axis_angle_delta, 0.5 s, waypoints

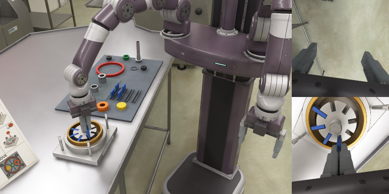R 566 -261 930, 0 0 -100, -91 42 0, 7. L 376 312 993, 0 0 -100, 0 100 0, 94. Base. Camera 1091 439 1630, -65 -51 -56, -60 80 -3

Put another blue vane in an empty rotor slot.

right position: 0.0 0.1 -1.1; gripper: 0.0
left position: 0.0 0.0 0.0
base: 0.0 0.0 0.0
